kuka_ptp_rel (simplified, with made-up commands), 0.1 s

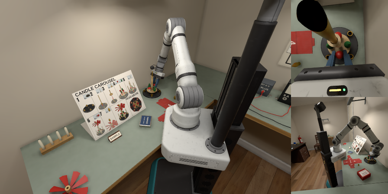R joints 71 44 100 23 52 -143, 290 -451 64, 22 32 -92, 82 -57 0, 24. Torso joints 519. Base. Camera 156 649 725, 15 -80 -58, -98 -18 -1

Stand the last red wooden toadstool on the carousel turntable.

PTP_REL {A1 0.01, A2 0.37, A3 -0.03, A4 0.11, A5 -0.33, A6 -0.19}
GRIP(0.0)
